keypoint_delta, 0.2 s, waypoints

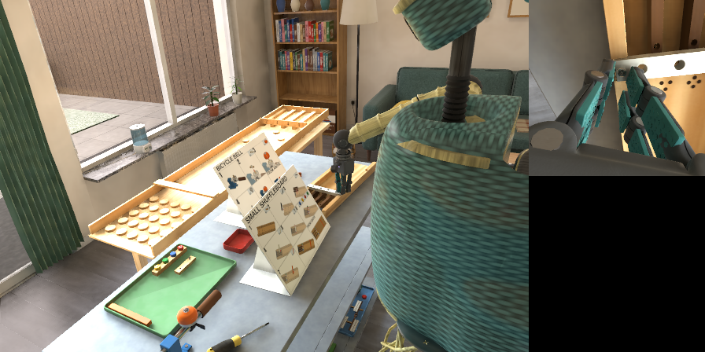R 281 864 1563, 1 100 -1, -50 1 86, 17. Base. Camera 928, -4 44 90, 100 8 0

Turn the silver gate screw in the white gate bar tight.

R495501506512500510489500489
